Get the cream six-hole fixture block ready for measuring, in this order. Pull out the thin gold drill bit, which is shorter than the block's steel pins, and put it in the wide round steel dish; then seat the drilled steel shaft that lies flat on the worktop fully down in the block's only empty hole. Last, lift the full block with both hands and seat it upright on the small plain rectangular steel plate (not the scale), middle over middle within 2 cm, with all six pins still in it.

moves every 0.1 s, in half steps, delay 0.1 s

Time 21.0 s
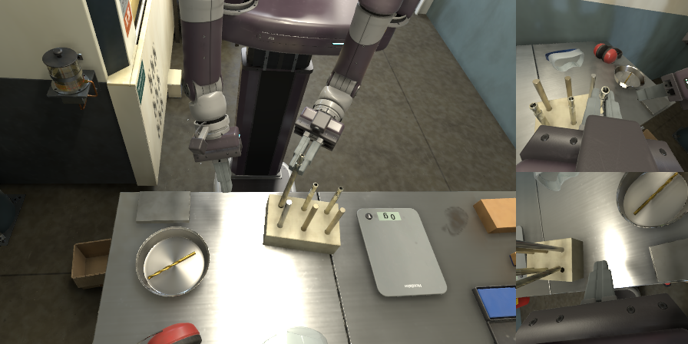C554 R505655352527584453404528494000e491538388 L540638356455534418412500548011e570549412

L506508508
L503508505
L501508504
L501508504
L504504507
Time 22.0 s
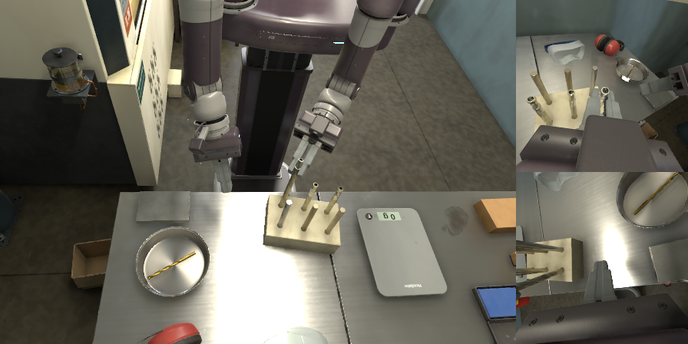C554 R505655351527584453404528494000e491538388 L540642355457542421412500548011e570550410

L495500486514500491500
hold
hold
L501498502
L500500500
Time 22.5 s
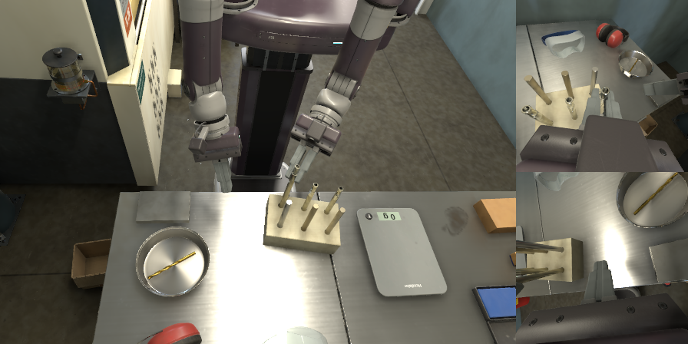C554 R505655352527584453404528494000e491538388 L538643353459551425412500548011e569545409

L496508493507500496500
L492520484514500491500
L495532488512500493500
L497536495505500495500
L500526500502500499500
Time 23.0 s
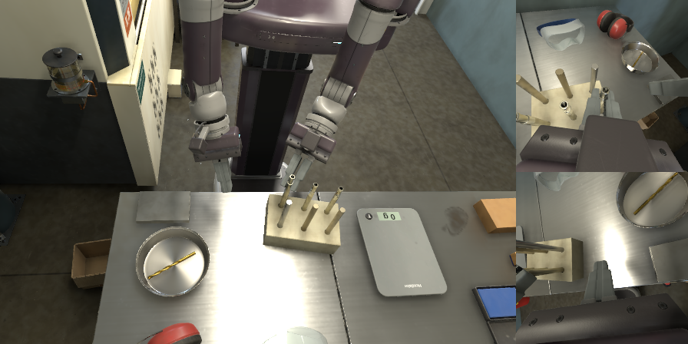C554 R505655351527584453404528494000e491538388 L537648350461559429412500548011e568546407

L502514500502500500513
hold
L501500502
hold
hold
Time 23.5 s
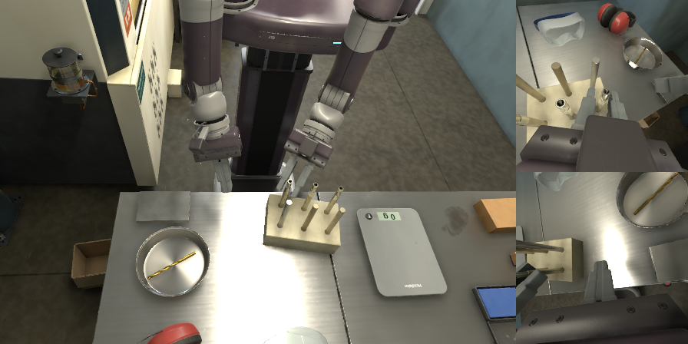C554 R505655352527584453404528494000e491538388 L537651350462560430412500548024e567549406

hold
hold
hold
L503498505
hold
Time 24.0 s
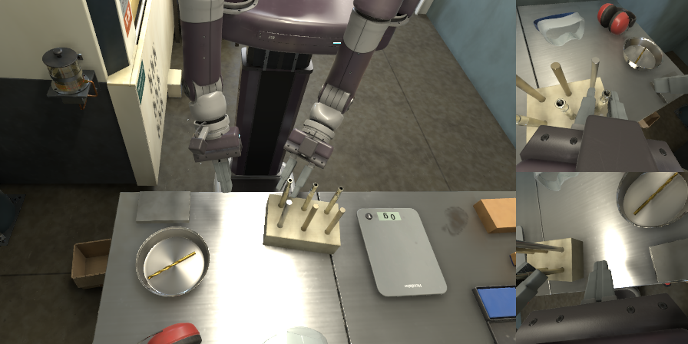C554 R505655351527584453404528494000e491538388 L537652350462560430412500548024e567549406

hold
hold
hold
hold
hold
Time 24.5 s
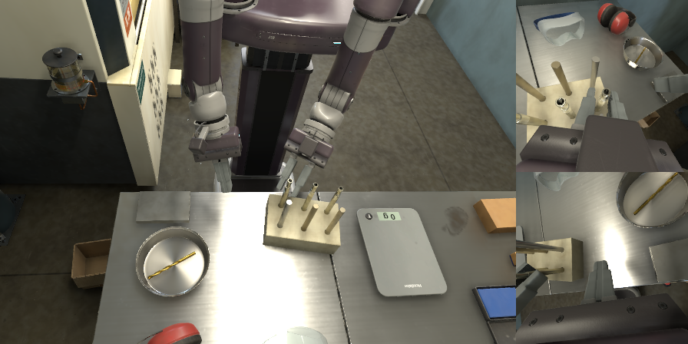C554 R505655352527584453404528494000e491538388 L537652350462560430412500548024e567549406

hold
hold
hold
hold
hold
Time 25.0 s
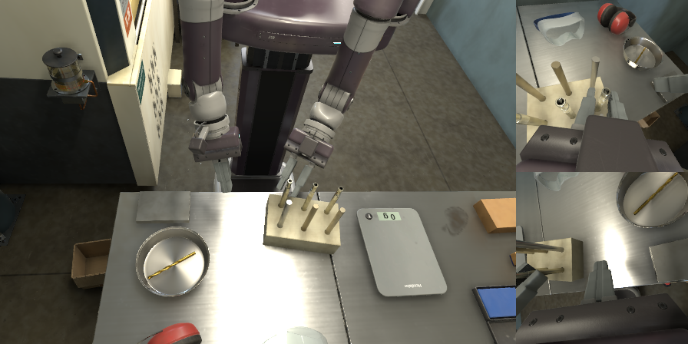C554 R505655352527584453404528494000e491538388 L537651350462560430412500548024e567549406

hold
hold
L507492514
L518486529
L542488541502498500500
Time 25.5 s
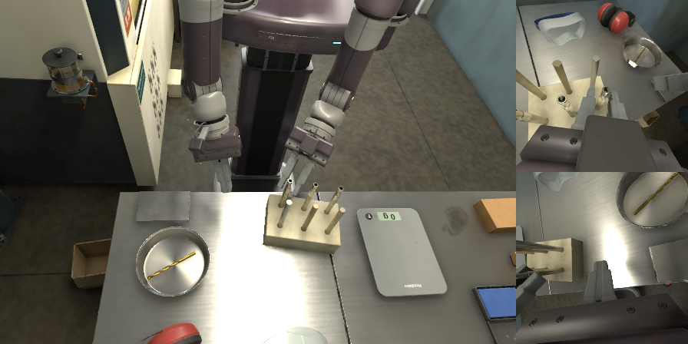C554 R505655351527584453404528494000e491538388 L538650353462560430412500548024e568547407

L565496544506496501500
R501498502 L584508537510492502500
L595518523514490503476
L600522503513490505500
R504500501 L599526489512490509500
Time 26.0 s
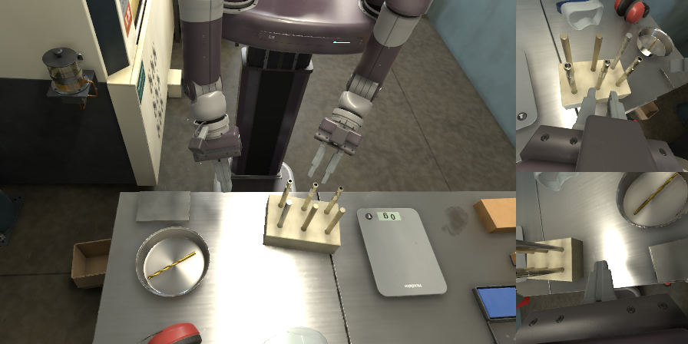C554 R505655352527584453404528494000e491538388 L557652360464565433410494543007e578545406

R515506499 L591528470510488511500
R528516496 L584532458508488510500
R543526492498500500500 L569534451505490512500
R552534490 L555536450504492511500
R546530490 L537530457501494506500
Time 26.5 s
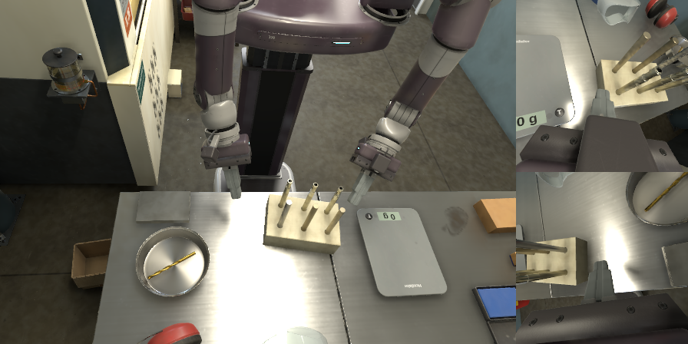C554 R512659350527584452404528494000e496541386 L579661350463566435408482534000e599553398

R532520493 L522520470499494504500
R516508500 L507506487500496502500
L500498498
hold
hold
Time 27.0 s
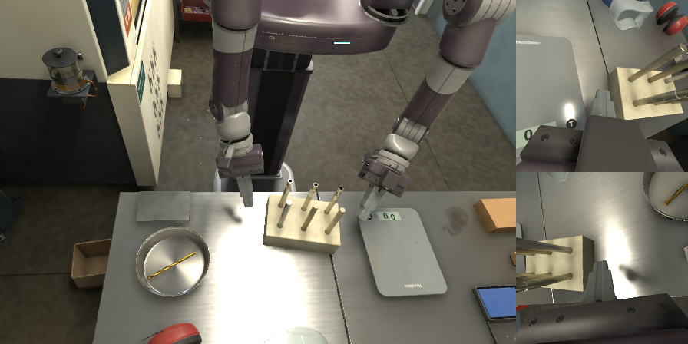C554 R518663348527583452404528494000e502546384 L583665344463565434407479531000e603559395

hold
hold
hold
L498498501
hold
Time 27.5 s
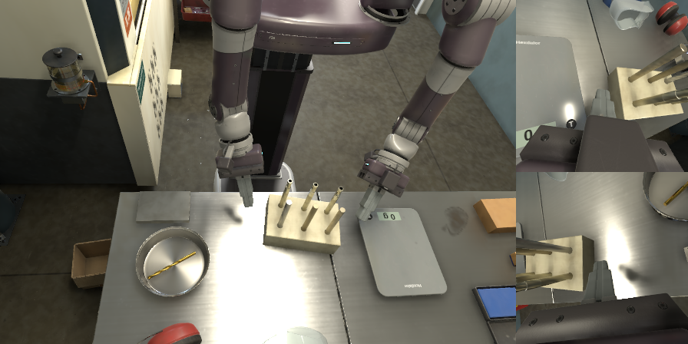C554 R518663348527584452404528494000e502546384 L583665344463565434407479531000e603559395

hold
hold
R513512497 L488512497
R526528494 L475526494
R531534491 L469532493
R529532491 L471528493
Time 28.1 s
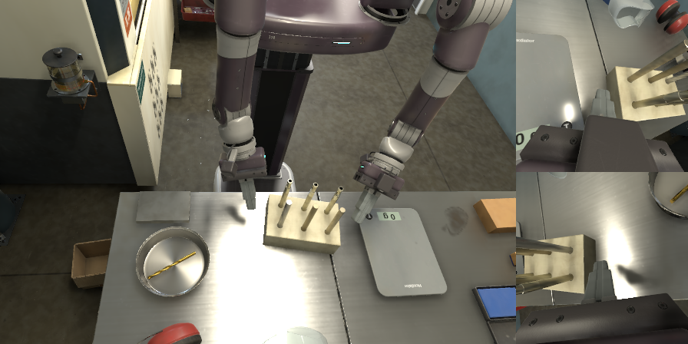C554 R522667347527584452404528494000e506551383 L580669343463565434407479531000e599563394

R524520495 L476518498
R518508500 L481508502
R516500502 L485500505
R512498501 L487498503
R510498500 L489498502
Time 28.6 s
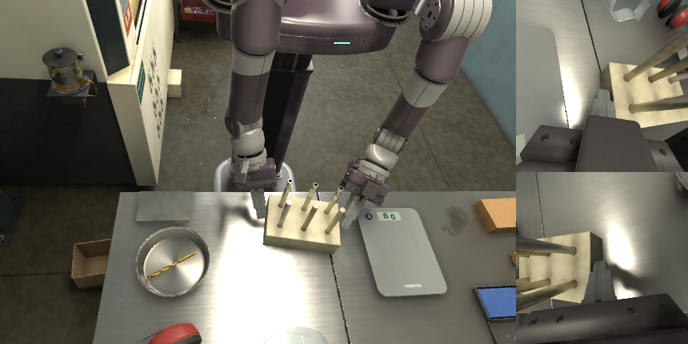C554 R527672346527584452404528494000e510554382 L574673342463565434407479531000e596566393

R513498499 L487498503
R515498499 L485498503
R516496500 L483498502
R516490500 L483490502
R517480498 L483480504
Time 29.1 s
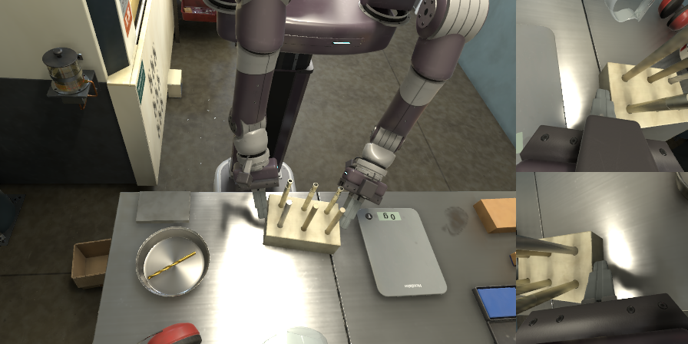C554 R527671346525584452404526495000e511554383 L574672342466566433406481529000e594566393

R517468496 L483468502
R517460496 L483462502
R517464498 L483464504
R517470496 L481472502
L482482500
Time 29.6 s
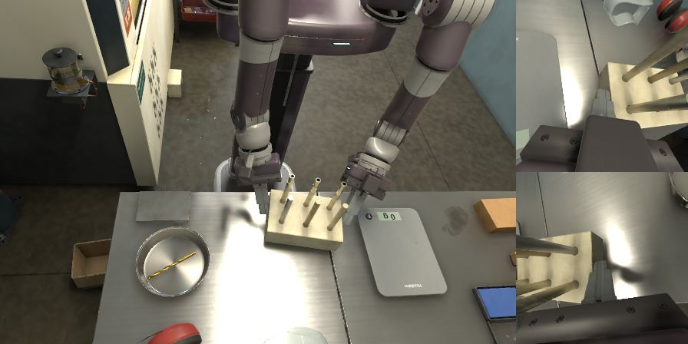C554 R528666346524585453403526496000e512549384 L574667343467567434406481529000e594560395

R516486494
hold
hold
hold
R507484496 L470484503
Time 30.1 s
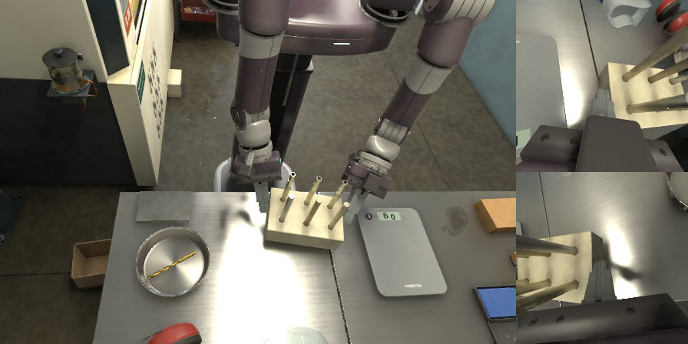C554 R527665346524585453403526497000e511547385 L574666342467567434406481528000e594559395

R495478497495494495500 L453478505497504505500
R478470497 L437470507
R466464498496492493500 L424466508496504507500
R453462499496490493500 L411462510496502507500
R445464499496490493500 L403462512
